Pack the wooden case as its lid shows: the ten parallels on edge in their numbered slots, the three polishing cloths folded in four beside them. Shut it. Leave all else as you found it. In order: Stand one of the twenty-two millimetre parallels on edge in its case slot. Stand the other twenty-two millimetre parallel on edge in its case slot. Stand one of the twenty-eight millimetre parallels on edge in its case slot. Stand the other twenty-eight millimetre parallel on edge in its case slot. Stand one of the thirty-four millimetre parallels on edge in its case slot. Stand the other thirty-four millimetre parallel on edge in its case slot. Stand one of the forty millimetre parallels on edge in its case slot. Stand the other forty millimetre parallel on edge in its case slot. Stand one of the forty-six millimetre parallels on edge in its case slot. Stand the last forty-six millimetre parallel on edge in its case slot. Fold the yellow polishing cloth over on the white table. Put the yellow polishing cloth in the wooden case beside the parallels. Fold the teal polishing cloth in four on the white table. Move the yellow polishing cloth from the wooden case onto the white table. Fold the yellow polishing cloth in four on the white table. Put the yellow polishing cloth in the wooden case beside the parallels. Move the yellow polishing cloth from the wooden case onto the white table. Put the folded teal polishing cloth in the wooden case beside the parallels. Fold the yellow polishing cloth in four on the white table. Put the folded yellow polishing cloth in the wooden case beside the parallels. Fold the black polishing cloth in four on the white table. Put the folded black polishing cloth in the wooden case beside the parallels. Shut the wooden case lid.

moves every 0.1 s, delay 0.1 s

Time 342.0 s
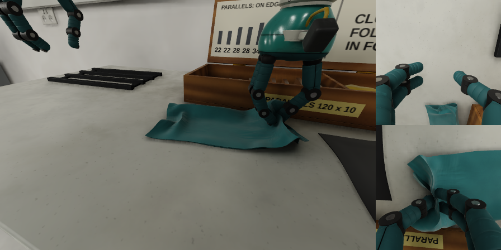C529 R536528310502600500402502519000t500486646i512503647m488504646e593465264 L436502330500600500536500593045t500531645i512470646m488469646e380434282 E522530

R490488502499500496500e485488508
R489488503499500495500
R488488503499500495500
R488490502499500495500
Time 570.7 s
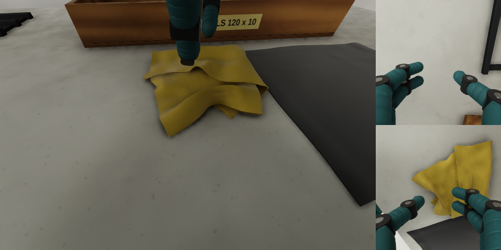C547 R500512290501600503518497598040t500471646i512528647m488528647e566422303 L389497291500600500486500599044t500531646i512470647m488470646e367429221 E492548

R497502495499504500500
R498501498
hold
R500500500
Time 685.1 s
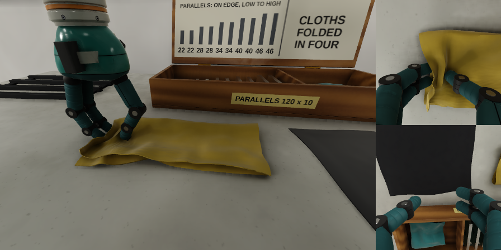C529 R576501297498600500401498514051t500466645i512533647m488534646e627437241 L470535302501600500599499486016t500518645i512487646m488484646e406439294 E508530

Li500505500m500504500
Lt500496500m500505500
Li500505500
Lt500496501i500505500m500505500
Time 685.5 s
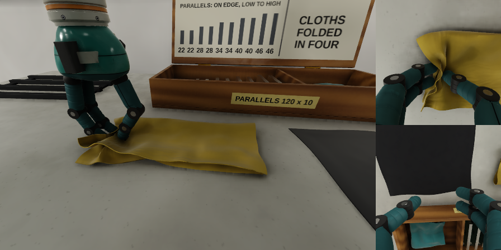C529 R576501297498600500401498514051t500466645i512533647m488534646e627437241 L470535302500600500599500486008t500514645i512491647m488488646e406439294 E508530

Li500505500m500505500
L499502500t500501500i500506499m500505500
Li500507499m500506500
Lm500507499
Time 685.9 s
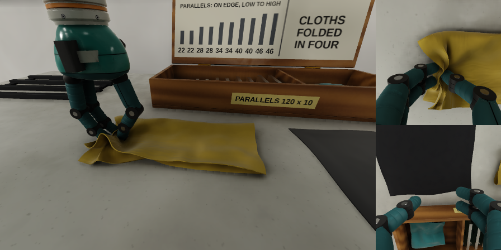C529 R576501297498600500401498514051t500466645i512533647m488534646e627437241 L470535302501600500599499486004t500513646i512493648m488491647e406438294 E508530

Lm500507499
Lt500497499i500503498m500503498
Lt500493498i500505497m500504497
Lt500490497i500507497m500506497
hold
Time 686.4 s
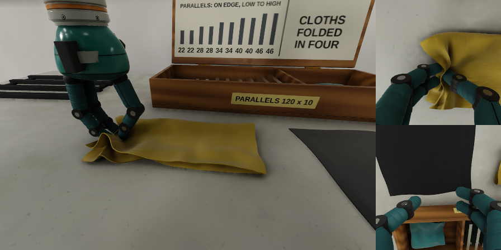C529 R576501297498600500401498514051t500466645i512533647m488534646e627437241 L470535302500600500599500486002t500515645i512497647m488495647e406439294 E508530

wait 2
Li500507497m500507497
L499501499t500491497
R501500500 L500498499i500507496
R502500500 L501496499
R504500500 L501493500t500491496
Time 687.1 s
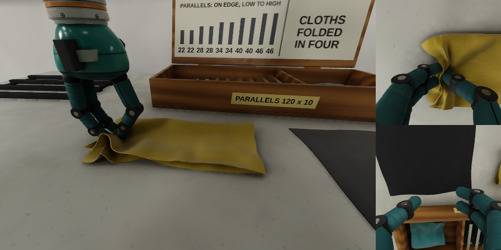C529 R576501297498600500401498514051t500466645i512534647m488534646e627437241 L470534302500600500599500486000t500513646i512498647m488495647e406438293 E508530

R505500500 L501491500m500508497
R506500499 L502491500
R508500499 L503491499
R510500499 L504489500e503490498
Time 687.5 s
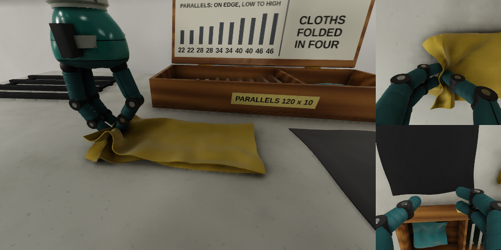C529 R579501297497600500401497514051t500466645i512534647m488534646e628437240 L471531302500600500599500486000t500513645i512497647m488495647e406437293 E508530

R511500498 L505488500e503490498
R512500498 L506488499
R512500498 L507488499
R512500498 L508488499
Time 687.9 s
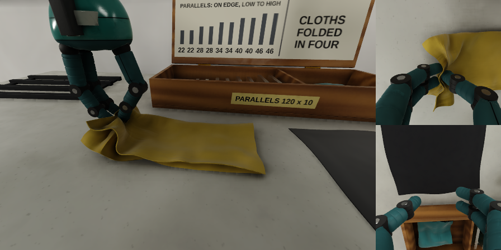C529 R584501296497600500401497514051t500466645i512534647m488534646e629438237 L473525301500600500599500486000t500513645i512497647m488496647e407433292 E508530

R512500499 L509487499
R511500499 L511488499
R509500499 L513489498
R507500499 L514489498
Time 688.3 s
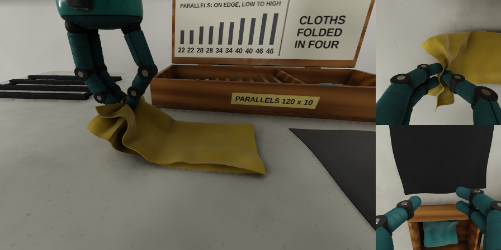C529 R589501295497600500401497514051t500466645i512534647m488534646e631438233 L477520301500600500599500486000t500513645i512497647m488496647e410431292 E508530

R505500499 L514490498
R503500500 L512491499
R502500500 L510493499
L506496499
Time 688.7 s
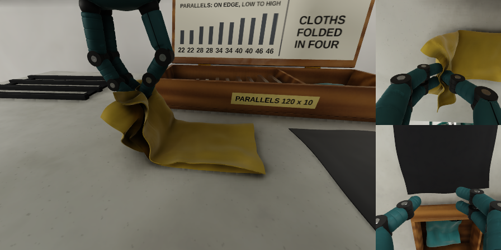C529 R591501295498600500401498514051t500466645i512534647m488534646e631439232 L483516301500600500599500486000t500513645i512497647m488496647e415429293 E508530

L503498500
L501499500
hold
hold
hold
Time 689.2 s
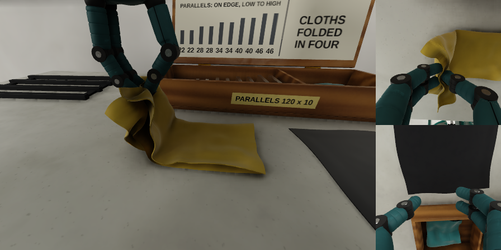C529 R591501295498600500401498514051t500466645i512534647m488534646e631439231 L484515300500600500599500486000t500513645i512497647m488496647e416428293 E508530

hold
L501500500
L502499500
L506498499500500501500
L510498498500500502500
L514497498500500504500e522493504
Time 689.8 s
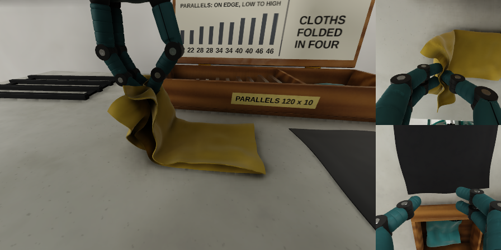C529 R591501295498600500401498514051t500466645i512534647m488534646e631439232 L486515300499600500599501486000t500513645i512497647m488496647e418428294 E508530

L517497498501500504500
L518497498501500504500
L517499497500500505500
L518500498501500505500
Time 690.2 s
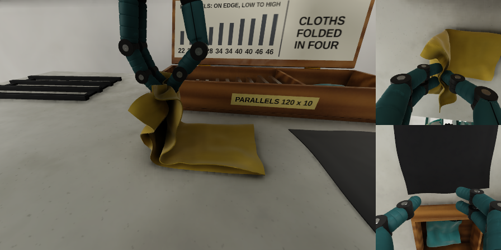C531 R588501296498600500401498513051t500466645i512534647m488534646e629438233 L490513300492600501599508486000t500513645i512497647m488496647e425426296 E508530

L518503498501500505500
L517504498501500505500
L516505498501500505500
L517507498501500505500
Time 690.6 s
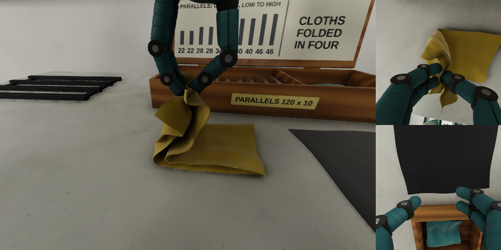C531 R588501296498600500401498513051t500466645i512534647m488534646e629438233 L498514299484599503598516487000t500513645i512497647m488496647e438426297 E508530

L516508498500500506500
L515509498500500505500
L514510499501500505500
L512510499501500505500e526504497
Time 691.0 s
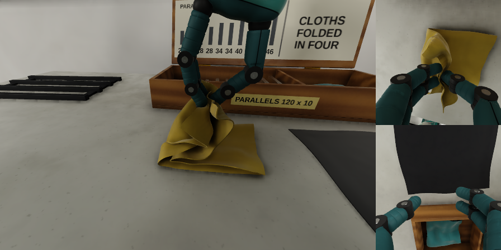C531 R588501296498600500401498513051t500466645i512534647m488534646e629438233 L504518299476597503596524487000t500513645i512497647m488495647e450429298 E508530

Re500498499 L512510499501500505500e525505497
L512510499501500504500
L510510499501500504500
L508512499501500504500
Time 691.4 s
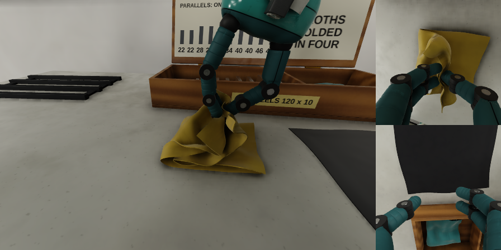C529 R591500295497600500401497514051t500466645i512534647m488534646e631438231 L512522298469595504594531487000t500513645i512497647m488495647e463431296 E508530

L508511499501500503500
L507509499500500503500
L505507499500500503500
L503505500
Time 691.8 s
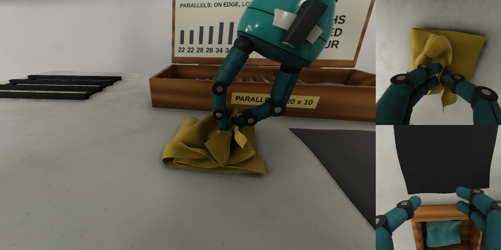C529 R591501295498600500401498514051t500466645i512534647m488534646e631438231 L515527297464593505592537487000t500513645i512497647m488495647e470436296 E508530

hold
L500501500i500508497
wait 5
L501501500
L502501500
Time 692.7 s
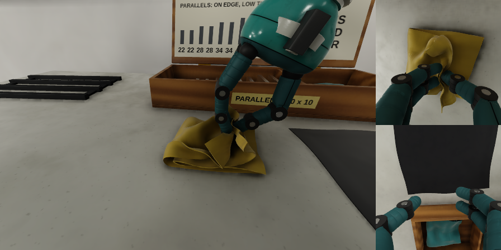C529 R591501295498600500401498514051t500466645i512534647m488534646e631438231 L515528297463593505592537487000t500513645i512498647m488496647e472437295 E508530

L503502500
L504503499
L504504499
L504504500
